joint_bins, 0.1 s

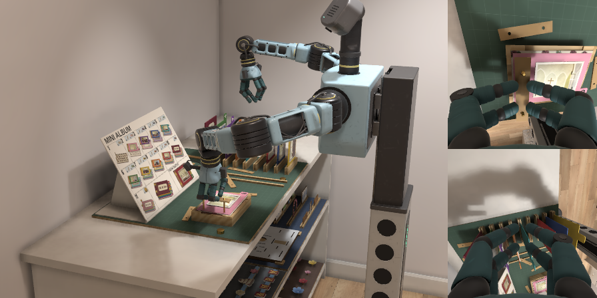R joints 102 57 -96 66 -82 108 18, 500 -430 1070, -20 3 -98, -97 15 20, 9, tips 19 -12 131, 19 13 131, -19 13 131, -19 -13 131. L joints 87 67 -105 117 -93 67 -41, 412 229 900, 1 -17 -99, 1 -99 17, 9, tips 19 13 109, 19 -13 109, -19 -13 109, -19 13 109. Torso joints 727. Base. Camera -271 1885 1669, 35 -88 -32, -93 -36 0

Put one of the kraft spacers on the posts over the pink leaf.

128 128 128 128 128 128 128 20 128 128 128 128 128 128 128 128 128 128 128 128 128 127 128 127 128 128 128 0 128 128 128 128 128 128 128 128 128 128 128 128 128 128 128 128
